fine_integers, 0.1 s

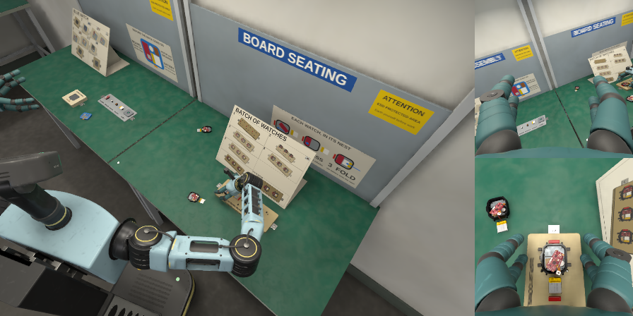R 477 -324 862, 22 55 -80, 93 -38 0, 87, tips 19 -52 131, 19 52 131, -19 51 131, -19 -52 131. L 397 378 1295, 81 -58 -7, -58 -77 -28, 112, tips 19 66 131, 19 -66 131, -19 -66 131, -19 66 131. Base. Camera -76 -548 1891, 57 18 -81, 30 -95 0
47685,-32369,86151,-22343,-15009,-7349,8730,1858,-5195,13085,1857,5154,13121,-1857,5144,13107,-1857,-5157,13096,39707,37754,129475,19257,-9395,19659,11170,1857,6612,13103,1857,-6615,13100,-1857,-6615,13100,-1857,6616,13100,0,0,0

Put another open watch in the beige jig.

47690,-32378,86170,-22343,-15024,-7342,8753,1858,-5218,13082,1857,5192,13115,-1857,5182,13102,-1857,-5158,13093,39725,37766,129472,19247,-9398,19670,11170,1857,6612,13103,1857,-6616,13100,-1857,-6616,13100,-1857,6616,13100,1,1,-1
